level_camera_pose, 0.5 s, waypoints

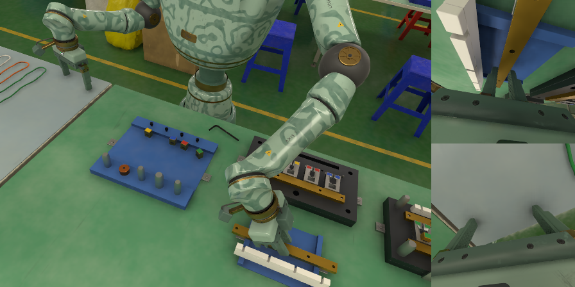R -411 630 851, 0 100 0, -80 0 60, 110. L 218 609 281, 54 82 -20, 35 -1 94, 21. Base. Camera 644, 8 73 68, 99 -11 0
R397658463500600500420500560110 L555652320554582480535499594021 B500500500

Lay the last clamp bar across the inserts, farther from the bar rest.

L559640332553582480536500593000
